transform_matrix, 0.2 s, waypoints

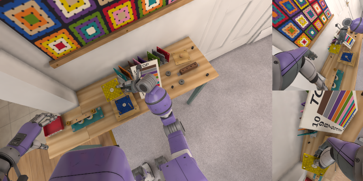R 584 -103 197, 42 88 -19, 17 -29 -94, 2, tips 15 37 124, 24 54 125, 6 55 125, -10 42 56. L 441 197 406, 17 0 -98, -81 58 -14, 96, tips 15 12 123, 21 -106 124, 4 -106 125, -13 -107 122. Base. Camera 229 -174 926, 37 -1 -93, -42 -89 -16
right matrix: 0.890 0.167 0.424 0.584 -0.368 -0.285 0.885 -0.103 0.269 -0.944 -0.193 0.197; gripper: 0.002; thumb: 0.015 0.037 0.124; index: 0.024 0.054 0.125; middle: 0.006 0.055 0.125; ring: -0.010 0.042 0.056
left matrix: -0.567 -0.805 0.173 0.441 -0.818 0.576 0.000 0.197 -0.099 -0.141 -0.985 0.406; gripper: 0.096; thumb: 0.015 0.012 0.123; index: 0.021 -0.106 0.124; middle: 0.004 -0.106 0.125; ring: -0.013 -0.107 0.122
base: 0.000 0.000 0.000

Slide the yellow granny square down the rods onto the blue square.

right matrix: 0.915 0.069 0.397 0.555 -0.381 -0.169 0.909 -0.108 0.130 -0.983 -0.128 0.188; gripper: 0.000; thumb: 0.017 0.051 0.119; index: 0.022 0.046 0.123; middle: 0.006 0.048 0.122
left matrix: -0.567 -0.805 0.173 0.441 -0.818 0.576 0.000 0.197 -0.100 -0.141 -0.985 0.406
